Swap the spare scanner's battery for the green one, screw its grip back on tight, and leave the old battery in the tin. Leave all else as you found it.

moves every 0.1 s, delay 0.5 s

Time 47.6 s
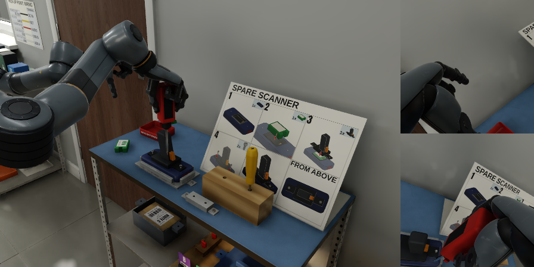C528 R477587461499600502590500543036t516519623i526571625m506572625r486543556e426558365 L436593525549587512427548450071t517513622i529395623m506457575r487460566e316596538

R545498478500489499500
R534503483500491499500
R518511491500495500500
R507512496500498499500
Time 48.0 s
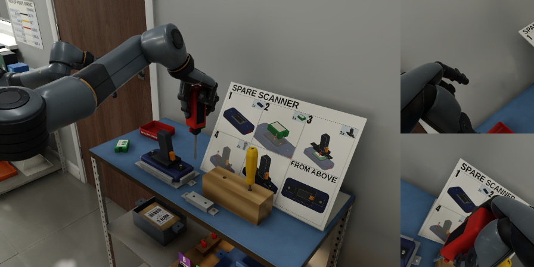C528 R498586450498600502581500559036t516519623i526571625m506572625r486543556e426553362 L436593525549587512427548450071t517513622i529395623m506457575r487460566e316596538

R501507499
hold
hold
hold
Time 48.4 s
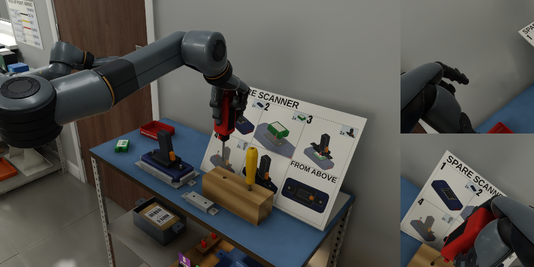C528 R515587442498600502571500571036t516519623i526571625m506572625r486543556e430550367 L436594524549587512427548450071t517513622i529395623m506457575r487460566e316596538

hold
hold
R499497501
hold
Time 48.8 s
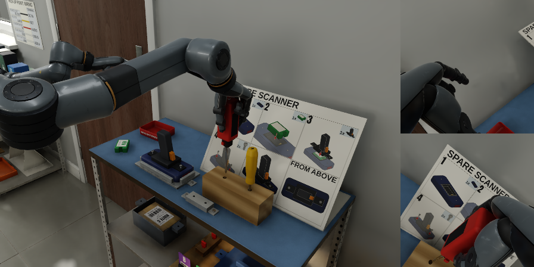C528 R516590441499600502570500571036t516519623i526571625m506572625r486543556e430552368 L436593524549587512427548450071t517513622i529395623m506457575r487460566e316596538

hold
hold
hold
hold
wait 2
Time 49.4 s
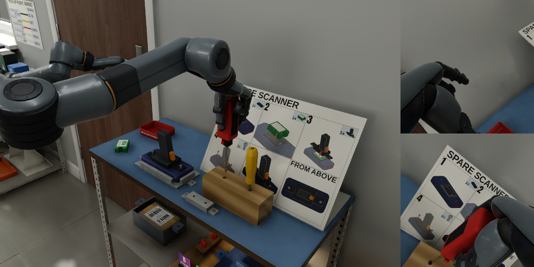C528 R516590442499600502570500571036t516519623i526571625m506572625r486543556e430551368 L436594524549587512427548450071t517513622i529395623m506457575r487460566e316596538

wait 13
R498504499
R498510498501500501500
R499514499
R499516500
R499520500
R499523500
R498530499
R501528500
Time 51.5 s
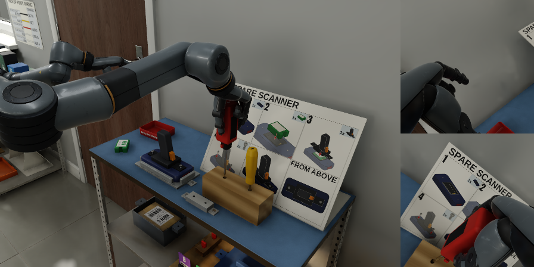C528 R516593441498600503570500571036t516519623i526571625m506572625r486543556e429552367 L436594524549587512427548450071t517513622i529395623m506457575r487460566e316596538

R500519500
R498512500
R498504499
R499500500
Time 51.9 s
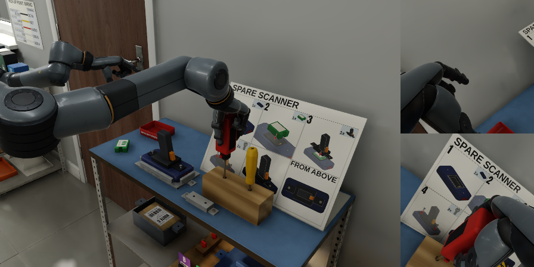C528 R515602441498600503570500571036t516519623i526571625m506572625r486543556e429556368 L436593524549586512427548450071t517513622i529395623m506457575r487460566e316596538

hold
hold
hold
hold
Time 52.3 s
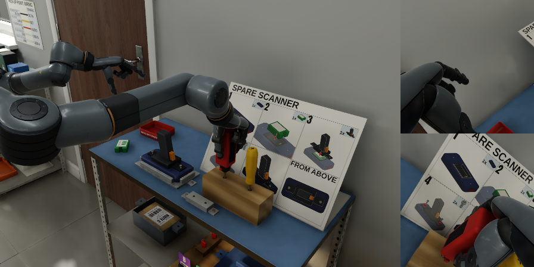C528 R516610441498600503570500571036t516519623i526571625m506572625r486543556e428560369 L436594524549587512427548450071t517513622i529395623m506457575r487460566e316596538

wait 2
R500501500t503523494i499487497m500488496
Rt501506499i500497499m500497499
Rt500499500i500501500m500501500
Rt500499500i500502500m500501500
Rt500499500i500502500m500502500
Rt500498500i500502500m500502500
Rt500494500i501506500m500507500r500499502
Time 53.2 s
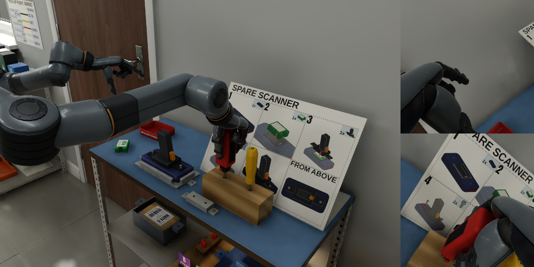C528 R516610441498600503570499571036t516519623i526571625m506572625r486543556e428560369 L436593524549587512427548450071t517513622i529395623m506457575r487460566e316596538

Rt501489500i501511500m500512500r500499505
Rt501487500i501513500m500512500r500499505
Rt501492500i501509500r500499505
Rt500497500r500499505
Rt500501500r500499504
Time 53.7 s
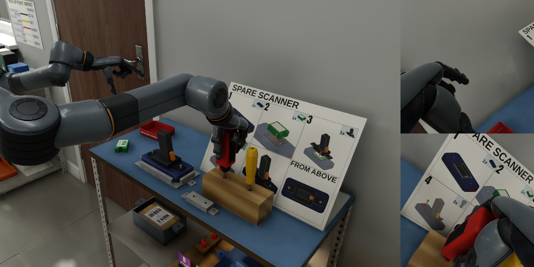C528 R516610441498600503570500571042t516516623i526575625m506575625r486543556e428560369 L436593524549587512427548450071t517513622i529395623m506457575r487460566e316596538

Rr500499503
hold
R500496500r500500501
R500486500r500500501
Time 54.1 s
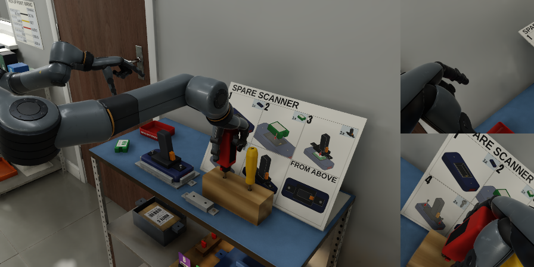C528 R516610441498600503570500571067t517504623i527588625m506588625r487541562e428560369 L436593524549587512427548450071t517513622i529395623m506457575r487460566e316596538

R500474500
R500463499e503483494
R498457501e505480495
R495454505501500501500
R489460513502499503500
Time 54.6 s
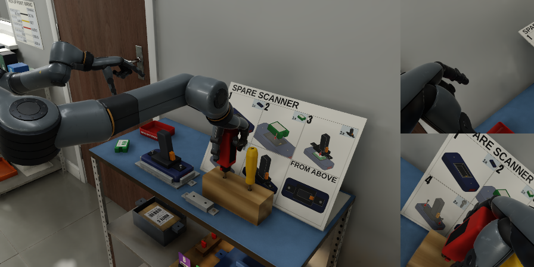C528 R516610441498600503570500571066t517505623i527588625m506588625r487540566e428560369 L436593524549587512427548450071t517513622i529395623m506457575r487460566e316596538

R478473523505499506500
R468491531506499508500
R463510531507499508500
R462523529507499507500
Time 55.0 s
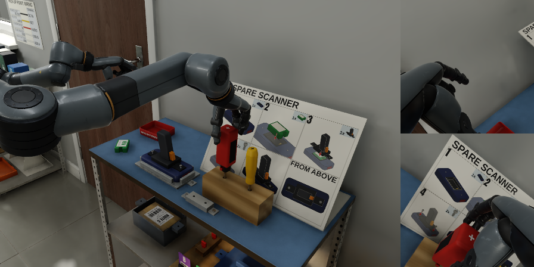C528 R515595441498600503570499571066t517505623i527588625m506588625r487540567e429553367 L436594524549587512427548450071t517513622i529395623m506457575r487460566e316596538

R462529527507499508500
R463529527507499508500
R462529528507499508500e493518500
R462528527506499507500
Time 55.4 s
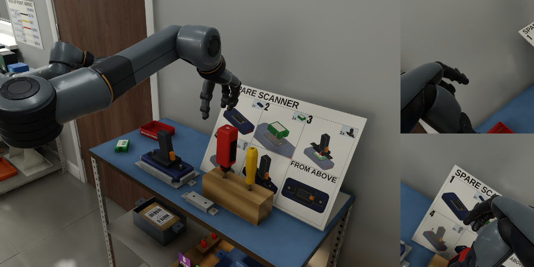C528 R506584450491599509570500572066t517505623i527588625m506588625r487540567e430551367 L436593524549587512427548450071t517513622i529395623m506457575r487460566e316596538

R464526526506500507500
R469524523506500506500
R477518518505499505500
R484512511503499503500
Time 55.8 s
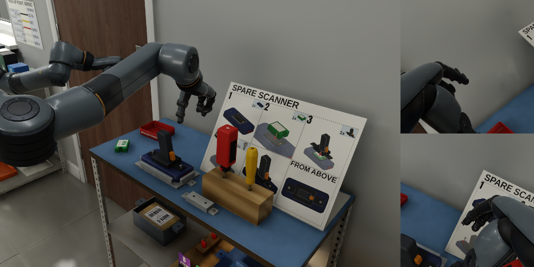C528 R490595463480596519568500573066t517505623i527588625m506588625r487540567e427559366 L436593524549587512427548450071t517513622i529395623m506457575r487460566e316596538

R492506505
hold
hold
hold
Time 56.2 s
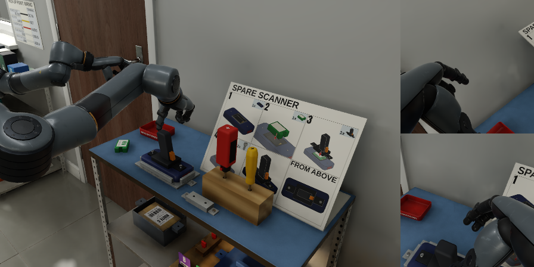C528 R474606475470592527568500573066t517505623i527588625m506588625r487540567e423567367 L436593525549587512427548450071t517513622i529395623m506457575r487460566e316596538

hold
hold
hold
R501500500
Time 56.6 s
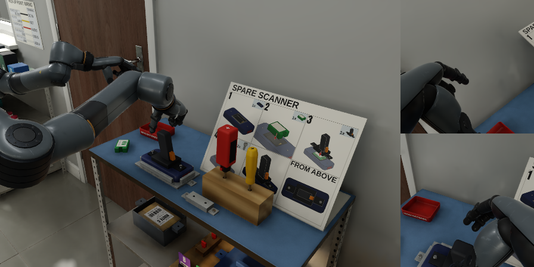C528 R470609478468590529567500574066t517505623i527588625m506588625r487540567e422570368 L436593524549587512427548450071t517513622i529395623m506457575r487460566e316596538

hold
R500500500500500501500
hold
hold
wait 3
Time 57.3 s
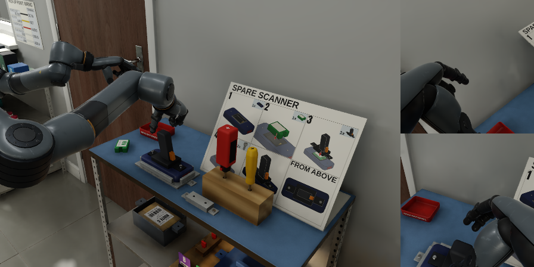C528 R470609478468590529567500574066t517505623i527588625m506588625r487540567e422570368 L436593524549587512427548450071t517513622i529395623m506457575r487460566e316596538

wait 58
R500508500t500505500i500496500m500496500
R500516501t500506500i500495500m500495500
R500521502500500499500m500495500
R501521501t500505500i500495500m500495500
R500520501t500504500i500495500m500495500
R500517501t500504500i500495500m500495500
R500510500t500504500i500495500m500495500
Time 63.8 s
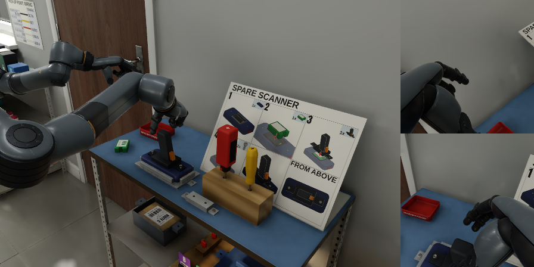C528 R470612478467590529567501574063t517507623i527586625m506586625r487540567e422570368 L436593524549587512427548450071t517513622i529395623m506457575r487460566e316596538

Rt500504500i500495500m500494500
Rt500504500i500495500m500494500
Rt500504500i500495500m500494500
Rt500504500i499495500m500494500
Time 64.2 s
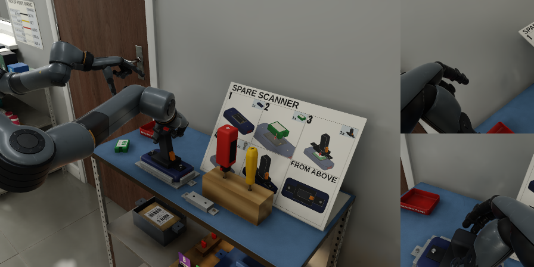C528 R470620479468590529567500574051t517513623i527580625m506580625r487540567e421574370 L436593524549587512427548450071t517513622i529395623m506457575r487460566e316596538

Rt500504500i499495500m500494500
Rt500504500i499495500m500494500
Rt500504500i499494500m500494500
Rt500504500i499494500m500494500
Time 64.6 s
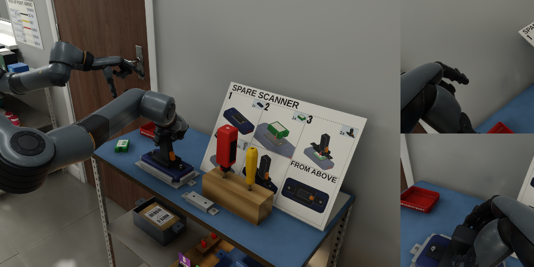C528 R471622479468590529567500574040t517518623i526574625m506573625r487540567e420575371 L436593524549587512427548450071t517513622i529395623m506457575r487460566e316596538

Rt500504500i499494500m500499500
Rt500499500i499494500m500500499
Rt501510498i500495498m500494497r500500499
Rt502521494i499491496m500488495r500500497
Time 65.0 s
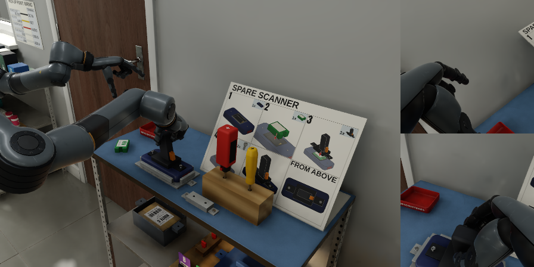C528 R471622479468590529567500574029t517522623i525568625m506566625r487540567e420575371 L436593524549587512427548450071t517513622i529395623m506457575r487460566e316596538

Rt503531490i499487495m500485494
R500499500r500500497
R500497500r500500497
R500496500r500500497
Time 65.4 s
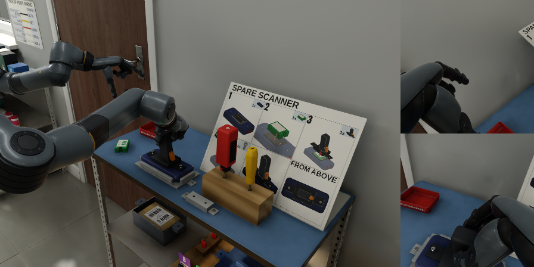C528 R471622479468590529567500574026t517522624i525563626m506565625r487540567e420575371 L436593524549587512427548450071t517513622i529395623m506457575r487460566e316596538

R500495500i499486495r500500497
R500494500
R500494500t503528491r500500497
R500496500
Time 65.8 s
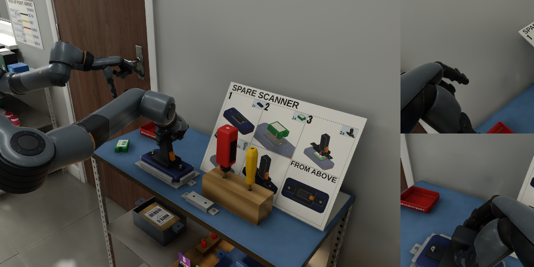C528 R471622479468590529567500574022t517524623i525563625m506563624r487540563e420575371 L436594524549587512427548450071t517513622i529395623m506457575r487460566e316596538

hold
Rr500501498
hold
hold
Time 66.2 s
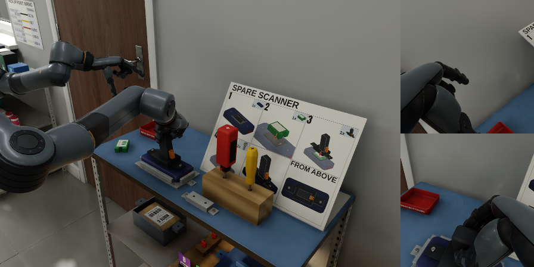C528 R471620479468590529567500574022t517525623i525563625m506563624r487540560e421574370 L436593524549587512427548450071t517513622i529395623m506457575r487460566e316596538

Rr500502499
hold
hold
hold
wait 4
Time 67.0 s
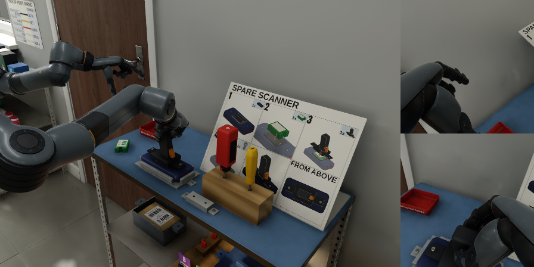C528 R471619479468590529567500574022t517525623i525563625m506563624r486543556e421574370 L436593524549587512427548450071t517513622i529395623m506457575r487460566e316596538

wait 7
R500490500 L506506493499498502500t500499500i500503501
R501480500 L512512484498496505500t500494502i499512502
R509474499 L519518474496494507500t500488502i498517499
R518475497 L524523468496493509500t500486501i499514497
R528474496501500500500 L528526465496492510500t500490500i499510492
R534476496 L528527463495491511500t500492495i500504494e548502469
R536477496 L528527462495491511500t500492496i500503499e546498467
R536477496 L527527462495491511500t500486500i499511498m500500498r500500498e546492472
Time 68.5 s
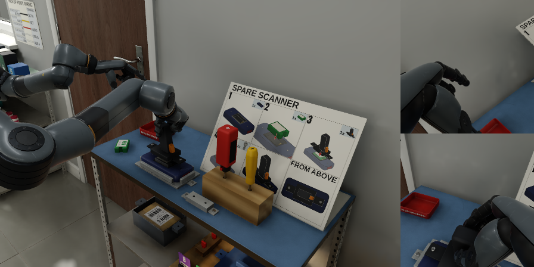C528 R471614479468590529567500574022t517525623i525563625m506563624r486543556e421572370 L439597520544589512427543446064t517510623i528402625m506457575r487460566e321598535

R535477495 L527528462494491511500t500500499i500500499m500499500r500501500e548484481
R535477495 L527527464495491511500t500500496i500498500r500500501e547479480
R535478496 L526526467495491510500t500495498i500503500m500500499r500500499e540481471
R533479496 L523524469495492509500t500503498i500497500m500500501r500500501e533482466
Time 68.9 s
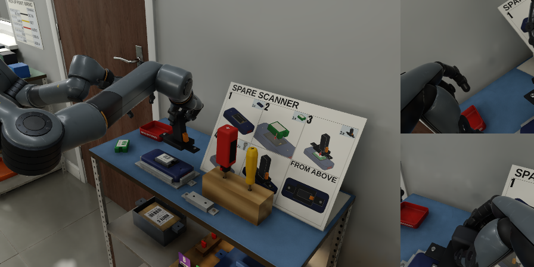C528 R484603477468590530567499574022t517525623i525563625m506563624r486543556e426567373 L450609505528595510430528435042t517495622i527416618m506457575r487460566e340601522

R526482496 L517519475496494507500t500501500i500501499m500501500e526483475
R518487497 L512512483497496505500t500496499i500504499m500500498r500500499e520484487
R509493499 L506506493t501486499i499513498r500500497e511491495
Lt500503498i500496500m500500501r500499500
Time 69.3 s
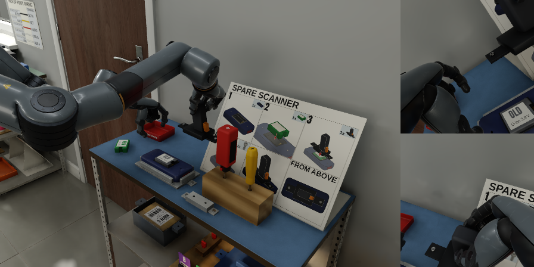C528 R499594475468590530567500574022t517525623i525563625m506563624r486543556e431560381 L461621489511599506437512424037t517490619i527418618m506456575r487460566e360595512

Lt500505501i501495500m500500502r500500501
Lt500503501i501498500m500500499r500500499
Lt500505498i501495500m500500501r500500501
hold
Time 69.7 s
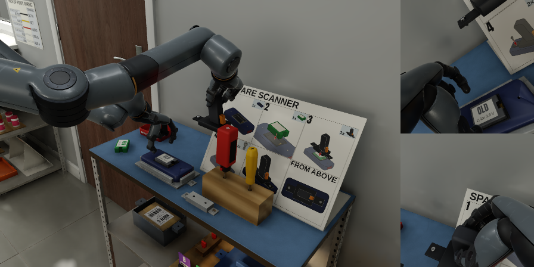C528 R509587473468590530567500574022t517525623i525563625m506563624r486543556e435553390 L468629479501600502443502418032t517487619i527422617m506456573r487460566e373587500

L500500500
Lt500502499i500498500
L500503500t500497495i500503495
L501510500t500495500i500505500m500500499e503497504
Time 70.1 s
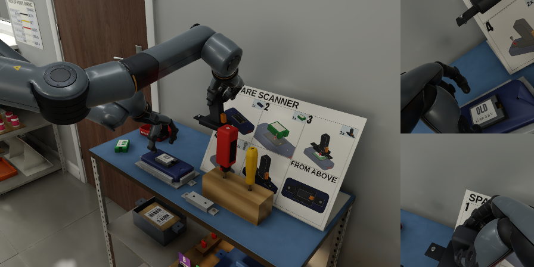C528 R509587473468590530567500574022t517525623i525563625m506563624r486543556e435552391 L468629479501600501443502418032t517487619i527422617m506456573r487460565e373587500

L502518501t500499499i500501499m500499500e504495507
L503523503t500497500i500503500m500500499e505494506
L503523502t500490497i499510496m500500498r500500498e504496503
L501518501t500499497i500500498m500501500r500501500e501499500
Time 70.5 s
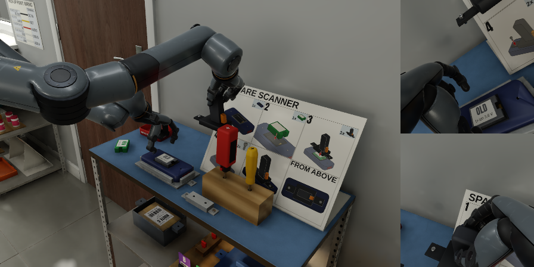C528 R510587473468590530567500574022t517525623i525563625m506563624r486543556e435552391 L468629479501600501443502418039t517492616i527416617m506456575r487460567e373587500

L500512500t500497499i500503499m500500499r500500499
Lt500506499i501494499m500500501r500500501
Lt500504499
L500500500m500500501
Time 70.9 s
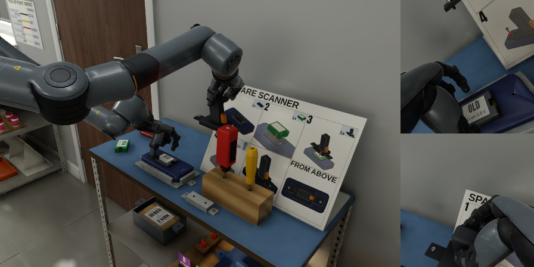C528 R510587473468590530568500574022t517525623i525563625m506563624r486543556e435552391 L469637480501600501443502418033t517488614i527420615m506456575r487459567e375585502

Lm500500501
Lt500496497i500504497
Lt500499500i500501500
Lt500497500i500503500m500500499r500500499
